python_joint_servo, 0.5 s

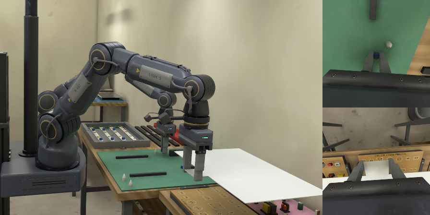R joints 45 29 -12 55 -6 80 -54, 357 -662 148, 0 0 -100, 0 100 0, 59. L joints -20 58 12 74 -31 63 45, 526 -30 26, 0 0 -100, 1 100 0, 14. Torso joints 444. Base. Camera -70 -1522 465, 35 92 -15, 94 -35 6
right.servo_j([0.784, 0.505, -0.206, 0.969, -0.103, 1.391, -0.948])
right.gripper.move(0.059)
left.servo_j([-0.356, 1.012, 0.201, 1.283, -0.546, 1.095, 0.783])
left.gripper.move(0.014)
torso.move(0.444)
base.move(0.000, 0.000, 0.000)

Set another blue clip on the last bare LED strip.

right.servo_j([0.787, 0.500, -0.204, 0.974, -0.097, 1.384, -0.951])
right.gripper.move(0.050)
left.servo_j([-0.310, 0.846, 0.211, 1.370, -0.516, 1.158, 0.719])
left.gripper.move(0.000)
